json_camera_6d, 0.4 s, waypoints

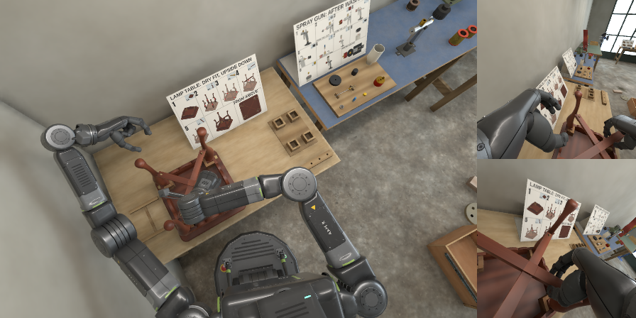R -120 99 956, -3 30 95, 31 -90 29, 18, tips 16 27 125, 25 60 126, 6 61 125, -10 42 57, -22 41 52. L -307 -60 828, 60 44 67, -36 89 -26, 46, tips 15 -16 125, 24 -77 125, 6 -77 125, -10 -40 66, -21 -39 60. Base. Camera 1181, 0 -31 -95
{"right": {"position": [-0.120, 0.099, 0.956], "rotation": [-0.951, -0.303, 0.064, 0.308, -0.905, 0.294], "gripper": 0.018, "thumb": [0.016, 0.027, 0.125], "index": [0.025, 0.060, 0.126], "middle": [0.006, 0.061, 0.125], "ring": [-0.010, 0.042, 0.057], "little": [-0.022, 0.041, 0.052]}, "left": {"position": [-0.307, -0.060, 0.828], "rotation": [0.712, 0.084, -0.697, -0.364, 0.893, -0.264], "gripper": 0.046, "thumb": [0.015, -0.016, 0.125], "index": [0.024, -0.077, 0.125], "middle": [0.006, -0.077, 0.125], "ring": [-0.010, -0.040, 0.066], "little": [-0.021, -0.039, 0.060]}, "base": [0.000, 0.000, 0.000]}

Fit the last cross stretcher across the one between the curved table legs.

{"right": {"position": [-0.117, 0.097, 0.962], "rotation": [-0.951, -0.303, 0.064, 0.308, -0.905, 0.294], "gripper": 0.002, "thumb": [0.017, 0.034, 0.124], "index": [0.023, 0.055, 0.124], "middle": [0.006, 0.060, 0.125], "ring": [-0.010, 0.042, 0.058], "little": [-0.022, 0.042, 0.052]}, "left": {"position": [-0.307, -0.060, 0.828], "rotation": [0.712, 0.084, -0.697, -0.364, 0.893, -0.264], "gripper": 0.046, "thumb": [0.015, -0.016, 0.125], "index": [0.024, -0.077, 0.125], "middle": [0.006, -0.077, 0.125], "ring": [-0.010, -0.040, 0.066], "little": [-0.022, -0.040, 0.059]}, "base": [0.000, 0.001, 0.000]}
